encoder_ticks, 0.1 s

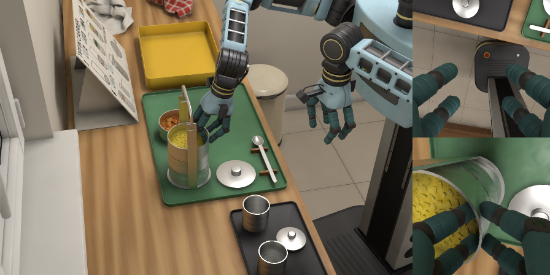R joints 105 29 -107 93 -92 75 73, 548 -105 138, 27 -4 -96, -95 13 -27, 0, tips 18 -9 130, 19 5 130, -19 5 130, -19 -8 131. L joints 131 50 -100 115 -57 98 -25, 375 166 304, 0 0 -100, 0 -100 0, 43, tips 19 30 131, 19 -30 131, -19 -30 131, -19 30 131. Torso joints 632. Base. Camera 1036 994 1151, -31 -70 -65, -91 40 0
3248,2378,826,3109,996,2897,2874,0,18,-9,130,19,5,130,-19,5,130,-19,-8,131,3536,2612,907,3351,1394,3168,1765,43,19,30,131,19,-30,131,-19,-30,131,-19,30,131,632,0,0,2048

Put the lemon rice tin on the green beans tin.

3244,2373,829,3094,1007,2899,2861,0,18,-10,130,19,6,130,-19,6,130,-19,-9,131,3536,2611,907,3351,1394,3168,1764,44,19,30,131,19,-30,132,-19,-30,132,-19,30,132,632,0,0,2048
